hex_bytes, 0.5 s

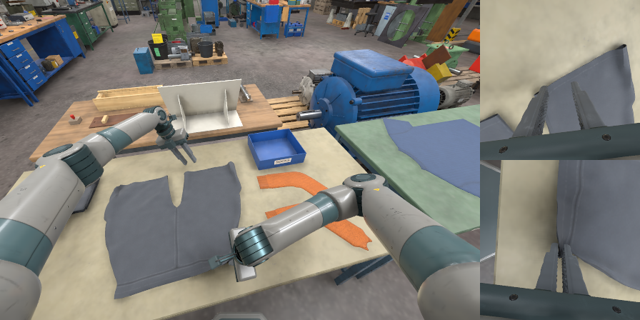R -26 690 215, -22 96 19, -21 -23 95, 8. L -241 638 635, 34 94 0, 94 -34 -1, 40. Base. Head 0 45. Camera 717, 0 71 71, 100 0 0

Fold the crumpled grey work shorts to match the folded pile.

95C81083F80780B79DF19800800800800800800B0882F70B7AE800800
